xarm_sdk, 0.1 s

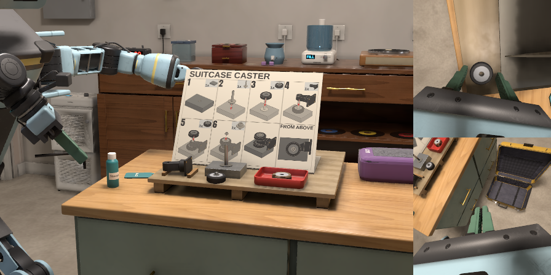R 515 -38 872, 41 49 -77, 76 -65 0, 4. L 313 743 727, 25 0 -97, -3 -100 0, 64. Base. Camera 1309 -791 1154, -54 81 -23, 84 55 -1
right.set_servo_cartesian([514.7, -38.2, 872.3, 180.0, -39.6, 49.8])
right.set_gripper_position(33)
left.set_servo_cartesian([312.8, 743.5, 726.8, -179.9, -14.6, -1.6])
left.set_gripper_position(492)
base.move(0.0, 0.0, 0.0)

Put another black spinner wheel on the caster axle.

right.set_servo_cartesian([514.6, -38.2, 872.5, 180.0, -39.6, 49.8])
right.set_gripper_position(1)
left.set_servo_cartesian([312.7, 743.7, 720.5, -179.8, -14.7, -1.6])
